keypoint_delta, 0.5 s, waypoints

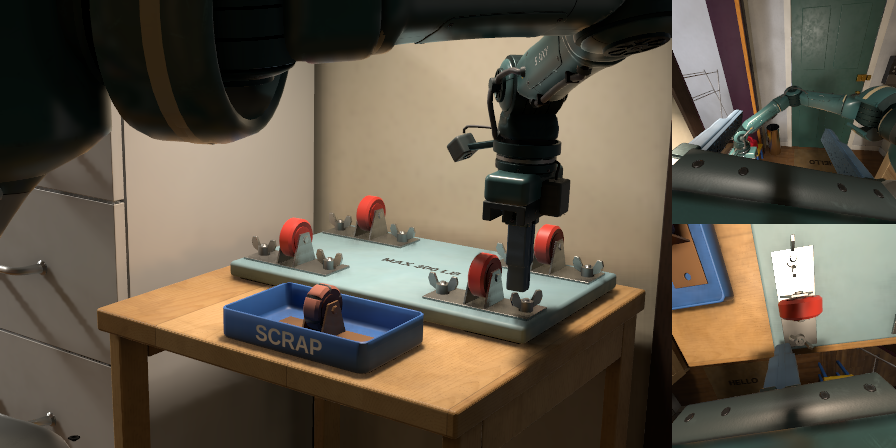R 200 328 1088, -1 100 0, 51 0 86, 0. L -117 -73 1051, 87 7 -50, -50 26 -83, 110. Base. Camera 398, 0 24 97, 100 -1 0

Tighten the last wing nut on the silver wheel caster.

R511501515502499475494499526 L500500500
